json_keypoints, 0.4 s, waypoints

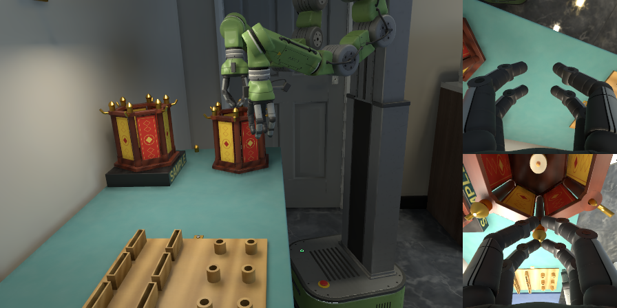R 469 100 243, 4 13 -99, -96 29 -1, 1, tips 18 -8 147, 18 9 147, -18 10 147, -18 -7 147. L 439 322 193, 0 0 -100, -2 100 0, 32, tips 18 24 146, 18 -24 146, -18 -25 147, -18 24 147. Base. Camera 681 1294 455, -14 -94 -31, -98 17 -6
{"right": {"points": [463.6, 85.2, 361.5, 479.1, 97.4, 242.7, 458.8, 103.5, 242.5], "thumb": [18.5, -7.7, 146.6], "index": [18.4, 9.5, 146.8], "middle": [-18.4, 9.8, 146.6], "ring": [-18.4, -7.2, 147.1]}, "left": {"points": [438.6, 322.9, 312.9, 437.9, 348.5, 192.7, 439.1, 296.1, 193.0], "thumb": [18.4, 24.0, 146.2], "index": [18.4, -24.3, 146.5], "middle": [-18.4, -24.6, 146.6], "ring": [-18.4, 24.2, 146.7]}, "base": [0.0, 0.0, 0.000]}

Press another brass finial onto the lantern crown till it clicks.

{"right": {"points": [463.8, 85.3, 356.8, 478.7, 97.7, 237.9, 459.5, 103.4, 237.8], "thumb": [18.5, 7.2, 140.0], "index": [18.4, -12.0, 137.3], "middle": [-18.4, -11.0, 137.1], "ring": [-18.4, 13.9, 136.5]}, "left": {"points": [438.4, 322.8, 312.9, 437.7, 348.5, 192.8, 439.0, 296.1, 193.1], "middle": [-18.4, -24.5, 146.8], "ring": [-18.4, 24.1, 146.9]}}
